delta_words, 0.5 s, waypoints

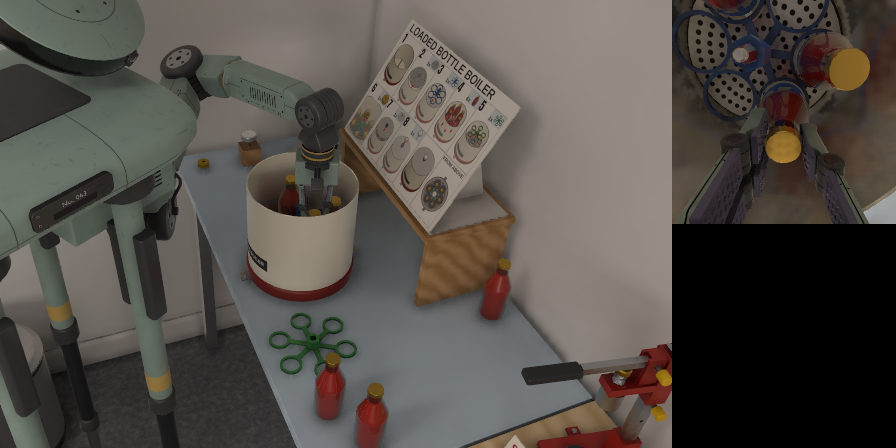R 9 877 1113, 0 100 0, 100 0 2, 26. Base. Camera 1810, 4 63 78, 100 -6 0

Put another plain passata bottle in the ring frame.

R down 6 tipaway 0 open 10 B500500500
